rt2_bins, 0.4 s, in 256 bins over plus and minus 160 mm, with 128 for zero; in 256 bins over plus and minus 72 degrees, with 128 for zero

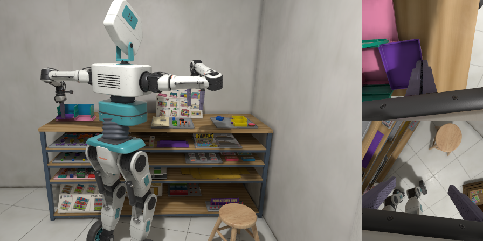R 348 -330 239, 0 0 -100, -48 -88 0, 128. L 152 728 63, 4 1 -100, -77 -64 -4, 2. Base. Camera -1091 -1035 565, 84 47 -26, 49 -87 2

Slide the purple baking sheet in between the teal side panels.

0 128 128 128 128 128 128 0 130 130 128 128 128 128 255 128 128 128
